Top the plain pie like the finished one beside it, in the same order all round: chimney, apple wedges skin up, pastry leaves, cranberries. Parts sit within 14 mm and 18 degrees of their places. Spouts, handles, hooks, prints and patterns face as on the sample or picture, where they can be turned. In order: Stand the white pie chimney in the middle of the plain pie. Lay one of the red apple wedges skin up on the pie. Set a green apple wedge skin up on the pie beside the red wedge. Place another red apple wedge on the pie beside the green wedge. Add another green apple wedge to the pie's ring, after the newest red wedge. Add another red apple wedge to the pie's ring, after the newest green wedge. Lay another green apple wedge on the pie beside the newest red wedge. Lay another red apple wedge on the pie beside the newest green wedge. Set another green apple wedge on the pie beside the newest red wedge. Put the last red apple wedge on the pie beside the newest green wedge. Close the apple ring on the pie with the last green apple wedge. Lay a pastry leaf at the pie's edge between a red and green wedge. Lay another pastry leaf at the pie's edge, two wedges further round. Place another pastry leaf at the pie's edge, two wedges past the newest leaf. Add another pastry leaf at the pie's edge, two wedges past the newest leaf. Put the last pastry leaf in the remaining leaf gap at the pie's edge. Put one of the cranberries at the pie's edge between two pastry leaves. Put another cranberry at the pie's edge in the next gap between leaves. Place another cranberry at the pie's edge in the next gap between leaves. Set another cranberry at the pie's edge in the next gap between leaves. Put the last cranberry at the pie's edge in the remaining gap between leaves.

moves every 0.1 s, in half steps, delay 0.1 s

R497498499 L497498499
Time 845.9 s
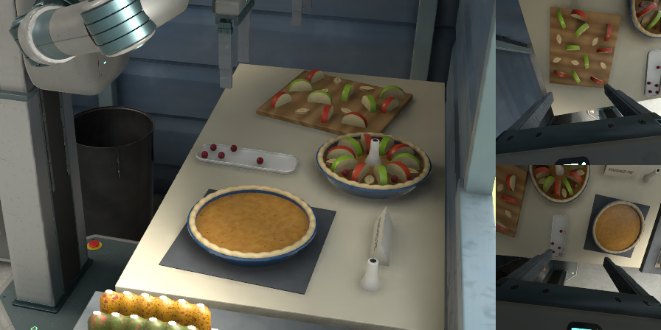C530 R497671639500600500476500403128e449616570 L537682756500600500476500403128e503627833

B501496498
B503485491
B505471483
B507458476
B509448470
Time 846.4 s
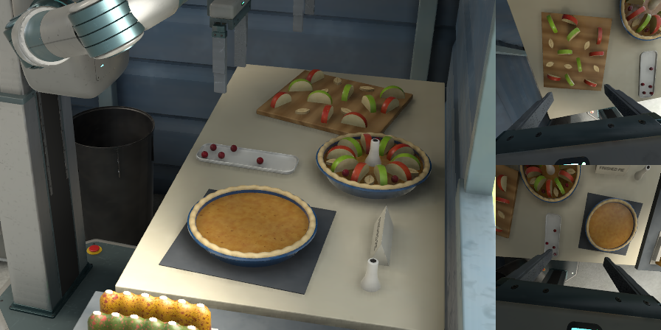C530 R494670628500600499473499404128e444616562 L538682743500600499473499404128e506627823

B510443467
B509442467
B509445468
B508453472
B506464478
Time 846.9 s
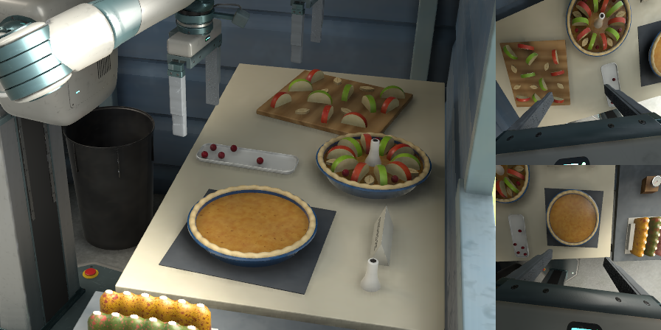C530 R478671583500600500461500408128e422616527 L537681693500600500461500408128e515627779

B504476486
B502490494
hold
hold
B500499500
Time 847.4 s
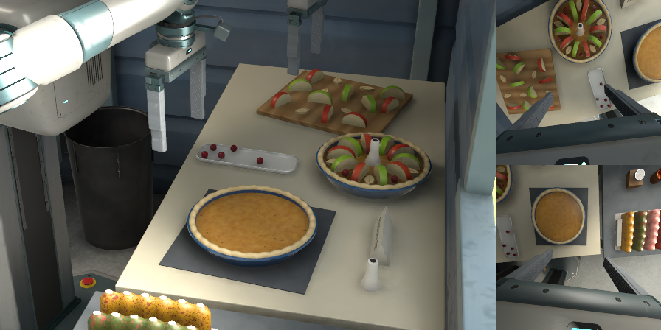C530 R473671573500600500458500409128e413616514 L536682680500600500458500409128e516627762

hold
hold
hold
hold
R519506499500502500460 L508498526
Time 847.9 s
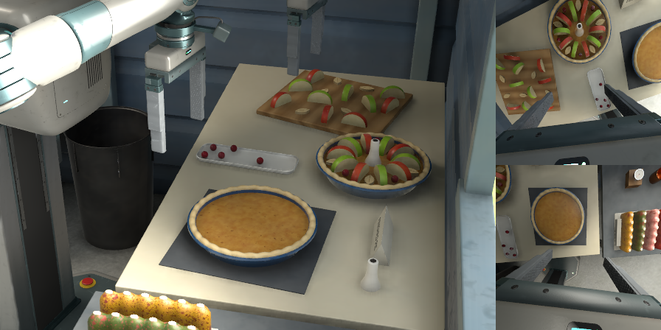C530 R473671572500600500458500409128e413616514 L535682679500600500458500409128e517627761

R539518491499504498460 L521498549
R570532482499506498460 L534498576
R590540476498508497460 L543498594
R605548473498512497468e559526520 L547498606e467524563
R611550472498514494500e562524524 L547498606e465520559
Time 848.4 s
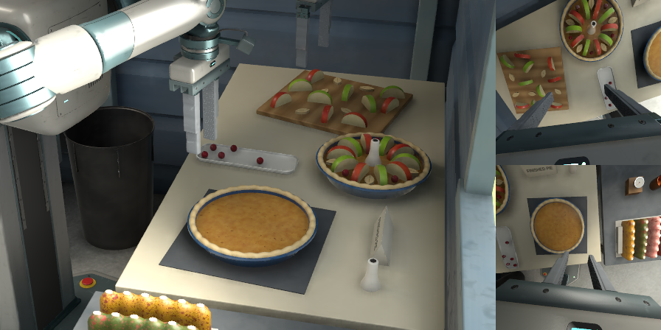C530 R486676569500600500454500411044e419620515 L542682693500600500458500409128e513630769

R613550471497516492500 L540498596
R614550469496520491500 L533498582
R616552468494522492500 L525498563
R615552467494522492500 L518496545
R615552467494522492500 L511496527
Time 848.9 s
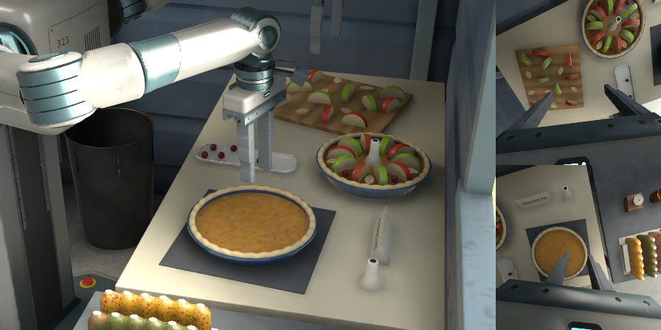C530 R511688563504600497442500418044e433625521 L550682711500600500458499409128e506635781

R613550468494522492500e572526550
R613552468494524492500
R613552468494524492500
R613556468492522491500
R610558470493520493500
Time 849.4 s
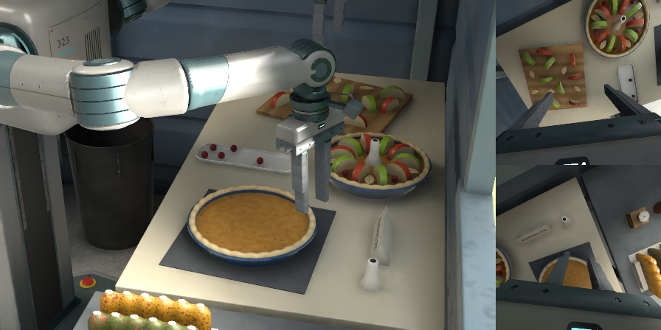C530 R536699556507600493429500429044e448632532 L551681714500600500458500409128e505636782

R605562471493520493500
R598564473494518492500
R581564477494516494500
R563562482494512494500
R540552488495510496500
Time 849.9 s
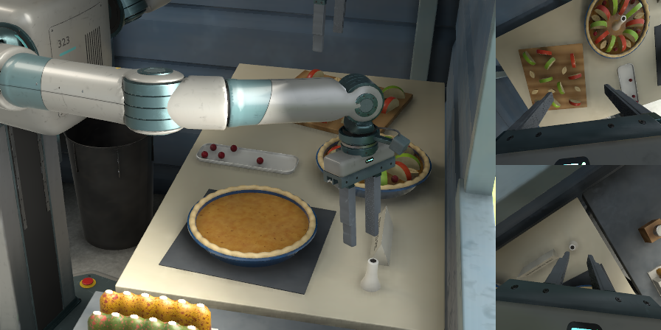C530 R557714550508599488420499440044e465643549 L551682714500600500458500409128e505636782

R521542491497506495500
R508524494
hold
hold
hold
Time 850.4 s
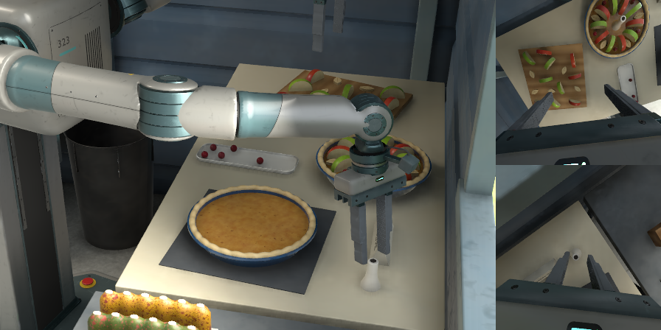C530 R562721549510599486418500442044e469650556 L551681714500600500458500409128e505635782

hold
hold
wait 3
R493496500 L494496499
L493496497
R492496498
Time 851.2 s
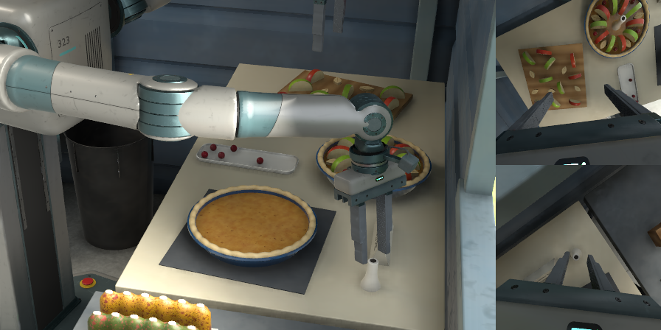C530 R562721549510599486418500442044e469649556 L551681714500600500458500409128e505635782

R494496499 L496496498
hold
hold
R501520504
R503542508
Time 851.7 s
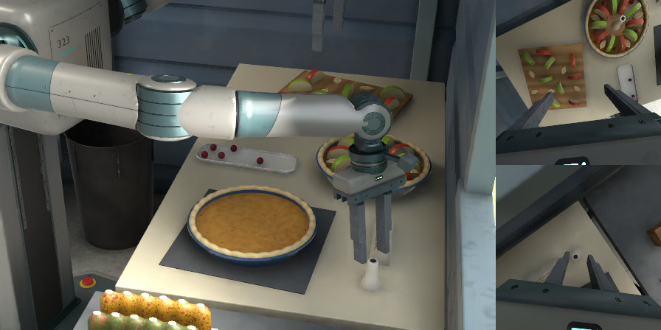C530 R561720549510599486418500442044e469649555 L551681714500600500458500409128e505635782

R502552506
R499546503
R497532499
R496518501
R494508499
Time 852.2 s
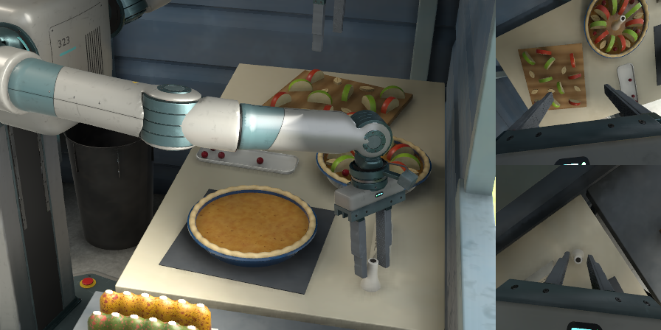C530 R563730550510599486418500442044e470654557 L551681713500600500458500409128e505635782

hold
hold
R497498499500500500475
hold
hold
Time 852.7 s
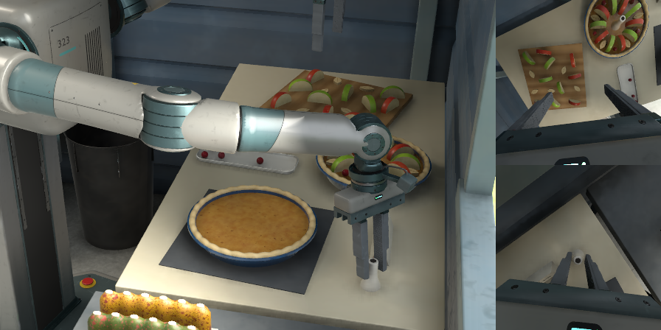C530 R563731550510599486418500442022e470655557 L551681714500600500458500409128e505635782

hold
hold
R496498501500500500497
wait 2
R496476501
R491454501
R474436512
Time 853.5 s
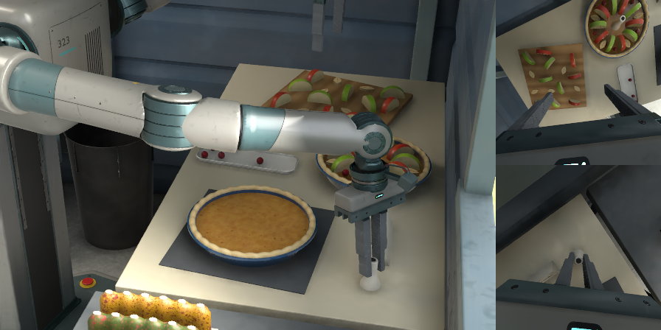C530 R563729550510599486418500442021e471655558 L551681713500600500458500409128e505635782

R451434528
R425442546
R405452556
R392464565
R385474572e448460441
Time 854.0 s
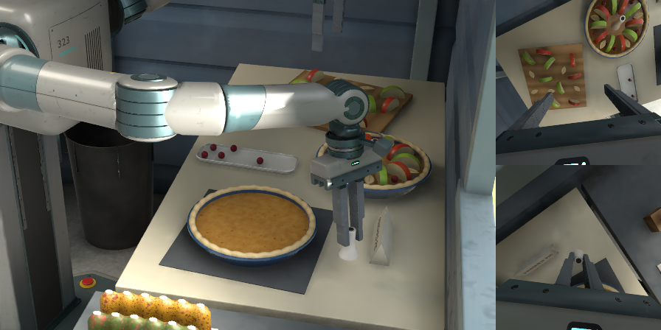C530 R550717558510598485418500442021e462644545 L551681713500600500458500409128e505635782

R380484576e452464450
R378492577e459470460
R378496577
R381498574
R390502569
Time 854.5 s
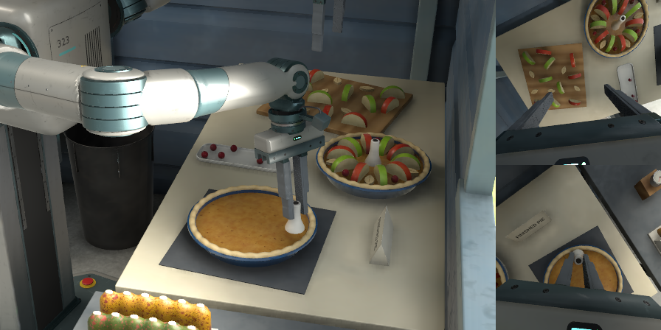C530 R525714574511598485418500442021e451636533 L551681714500600500458500409128e505635782

R403502560
R424506548
R444510535
R466510521
hold
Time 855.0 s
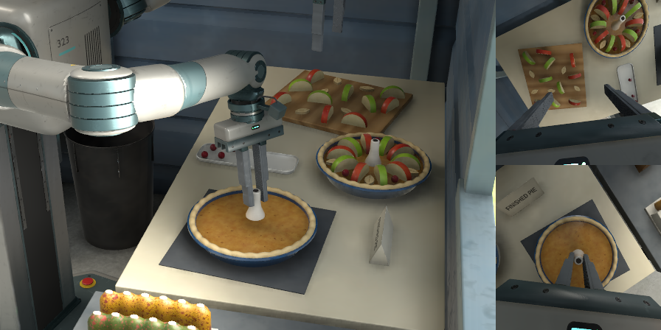C530 R508716585510598486418500442021e447634530 L551681714500600500458500409128e505635782

hold
hold
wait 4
R500500500
hold
hold
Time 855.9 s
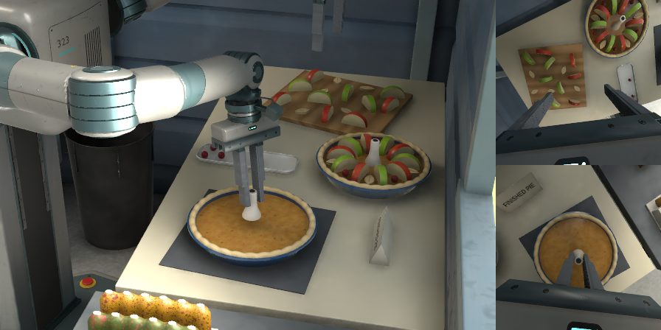C530 R507717586510599486418500442021e447634530 L551681714500600500458500409128e505635782

R497498499
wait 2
R497506502
R498518508e510506508
R498524508
R499524506
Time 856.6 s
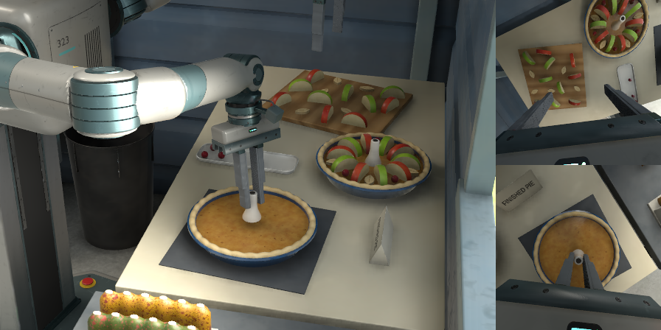C530 R507719587510599486418500442021e448635531 L551681713500600500458500409128e505635782

R498516501
R497510499
hold
R496502501500500500515
R497500499
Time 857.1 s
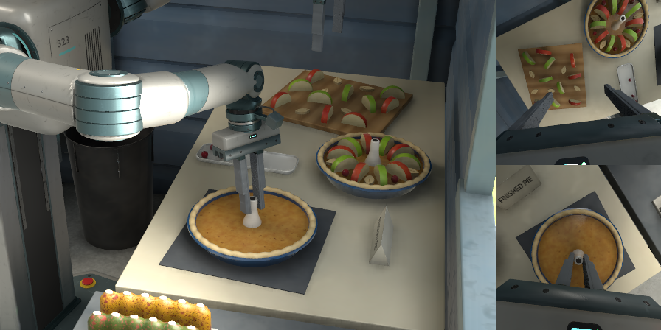C530 R507722587510599486418500442021e449637531 L551681713500600500458500409128e505635782

hold
hold
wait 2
R497482499 L497504499500484500460
R497464499 L498512501500470500460
R497446499 L498522501502458499460
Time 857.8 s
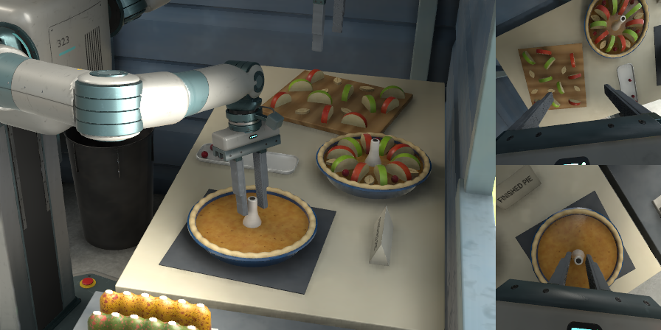C530 R507722587509599486418500442036e449636531 L551681714500600500460500408126e505635782

R496436498 L499528503502456499460
R496420493 L501534502500454500460
R492404484 L502540503500454500478
R481394465 L502548503500454500500e497512507
R468394442500500500540 L501552504500456500500
